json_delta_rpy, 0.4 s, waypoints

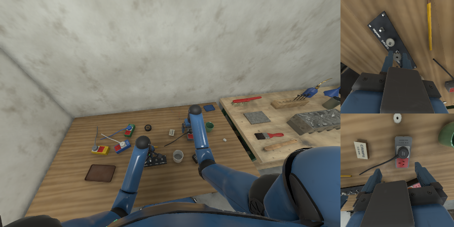R 546 -224 111, 4 0 -100, 0 -100 0, 94. L 398 89 64, 0 1 -100, 74 -67 -1, 25. Base. Camera 108 -12 831, 65 -10 -75, -15 -99 0

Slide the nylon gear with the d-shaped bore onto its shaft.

{"right": {"position": {"x": -0.6, "y": 0.0, "z": 0.6}, "rotation": {"roll": 0.1, "pitch": -0.1, "yaw": 0.0}}, "left": {"position": {"x": -0.6, "y": -4.0, "z": -14.0}, "rotation": {"roll": -0.4, "pitch": -0.1, "yaw": 0.3}, "grip": 0.00}}
